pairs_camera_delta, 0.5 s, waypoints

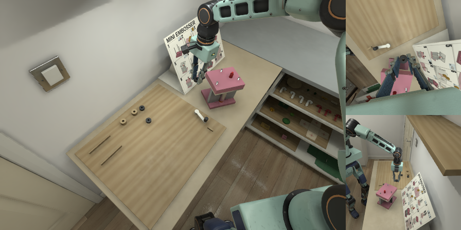R 108 -167 805, -5 55 83, -64 -66 40, 26. Base. Camera 743, 4 -56 -83

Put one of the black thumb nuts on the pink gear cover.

position x=+93 y=-66 z=-4 rotation rx=+0.5 ry=-9.3 rz=-14.1 grip=-26 | base forward=+0 left=+0 turn_left=+0.0
